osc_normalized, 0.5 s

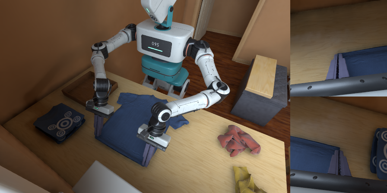R 683 -20 21, 43 6 -90, 14 -99 0, 4. L 677 266 20, 44 2 -90, 4 -100 0, 3. Base. Camera 894 400 690, -60 -38 -71, -53 84 0

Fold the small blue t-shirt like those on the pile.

[0.003, -0.004, -0.007, 0.000, 0.000, 0.000, 0.98, -0.002, 0.020, 0.001, -0.004, 0.000, -0.003, 0.46, 0.000, 0.000, 0.000]
